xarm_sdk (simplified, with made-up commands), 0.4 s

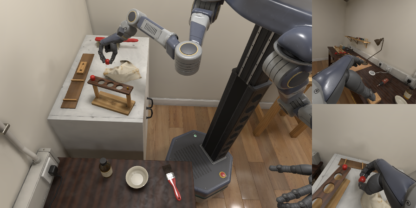R 505 -321 192, 25 18 -95, 74 -67 7, 14, tips 15 31 124, 24 60 125, 6 61 125, -10 42 56, -22 42 51. L 254 442 232, 71 -45 -54, -67 -66 -33, 96, tips 15 12 123, 21 -106 124, 4 -106 125, -13 -107 122, -28 -104 102. Base. Camera 657 467 779, -31 -58 -75, -90 43 4
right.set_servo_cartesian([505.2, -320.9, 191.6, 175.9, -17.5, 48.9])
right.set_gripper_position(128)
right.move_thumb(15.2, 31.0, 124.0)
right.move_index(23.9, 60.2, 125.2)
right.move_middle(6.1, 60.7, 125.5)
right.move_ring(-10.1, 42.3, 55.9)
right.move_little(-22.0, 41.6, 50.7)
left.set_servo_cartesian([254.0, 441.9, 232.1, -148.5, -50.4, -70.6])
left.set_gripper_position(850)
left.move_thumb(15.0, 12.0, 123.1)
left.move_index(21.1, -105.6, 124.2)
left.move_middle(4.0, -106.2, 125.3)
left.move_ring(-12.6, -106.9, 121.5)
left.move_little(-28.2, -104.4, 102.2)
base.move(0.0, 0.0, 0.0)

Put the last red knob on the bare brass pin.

right.set_servo_cartesian([483.4, -223.0, 200.3, 176.2, -17.6, 50.2])
right.set_gripper_position(0)
right.move_thumb(16.2, 43.1, 120.7)
right.move_index(22.7, 53.8, 123.4)
right.move_middle(5.9, 54.2, 123.0)
right.move_ring(-10.6, 41.8, 56.5)
right.move_little(-21.7, 41.5, 50.6)
left.set_servo_cartesian([253.8, 442.3, 232.1, -148.4, -50.4, -70.8])
base.move(0.0, -0.1, 0.0)
